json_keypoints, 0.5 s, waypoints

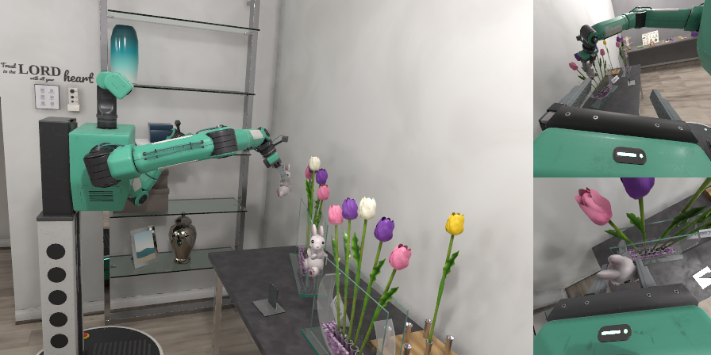R 788 -8 1135, 61 -12 -79, -20 -98 0, 48. L 402 358 1194, 32 -95 -7, -87 -27 -41, 110. Base. Camera 252 -1663 1528, 26 94 -23, 97 -24 8
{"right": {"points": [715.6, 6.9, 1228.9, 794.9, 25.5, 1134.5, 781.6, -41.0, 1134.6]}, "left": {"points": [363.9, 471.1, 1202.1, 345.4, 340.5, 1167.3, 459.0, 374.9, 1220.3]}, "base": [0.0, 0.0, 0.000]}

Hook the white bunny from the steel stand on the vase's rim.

{"right": {"points": [749.1, 12.7, 1203.0, 827.9, 26.7, 1108.8, 815.6, -31.9, 1108.8]}, "left": {"points": [364.1, 470.2, 1202.5, 345.6, 339.5, 1167.5, 459.1, 373.9, 1220.6]}, "base": [0.0, 0.1, 0.000]}
